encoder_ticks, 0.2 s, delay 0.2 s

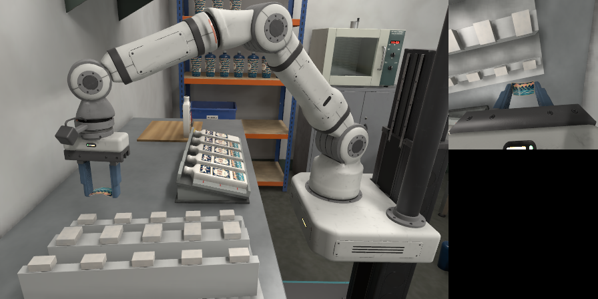R joints -24 39 72 1 68 -64, 649 263 84, 1 2 -100, 100 -3 1, 46. Torso joints 398. Base. Camera 405 810 383, -1 -94 -35, -100 0 2
1776,2491,2869,2054,2819,1317,46,398,0,0,2048

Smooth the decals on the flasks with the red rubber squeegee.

1849,2320,3103,2062,2731,1434,46,398,0,0,2048
